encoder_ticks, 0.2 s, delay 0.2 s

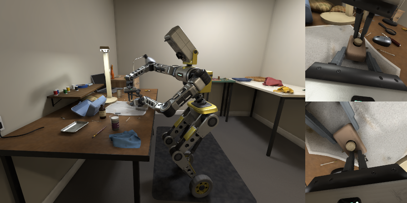R joints 106 46 -123 88 -77 70 -63, 493 -280 50, 0 0 -100, 99 17 0, 12. L joints 48 4 -77 83 -156 23 25, 463 -219 32, 43 -84 -34, -89 -45 0, 60. Torso joints 295. Base. Camera 550 1095 424, -19 -94 -28, -98 20 0
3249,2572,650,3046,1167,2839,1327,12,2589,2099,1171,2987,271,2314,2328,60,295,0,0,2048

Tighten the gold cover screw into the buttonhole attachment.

3216,2568,694,3029,1144,2859,722,12,2589,2098,1170,2985,271,2312,2328,45,296,0,0,2048
